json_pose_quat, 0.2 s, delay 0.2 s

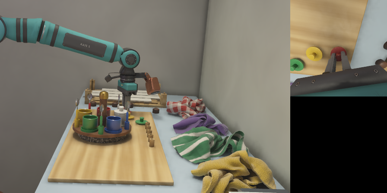R 741 185 36, 0 0 -100, -42 91 0, 17. Camera 797 -1296 428, 2 98 -22, 100 0 7
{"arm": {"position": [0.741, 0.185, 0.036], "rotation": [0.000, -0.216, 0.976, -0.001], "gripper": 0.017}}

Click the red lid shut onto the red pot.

{"arm": {"position": [0.735, 0.169, 0.082], "rotation": [0.001, -0.216, 0.976, 0.000], "gripper": 0.000}}
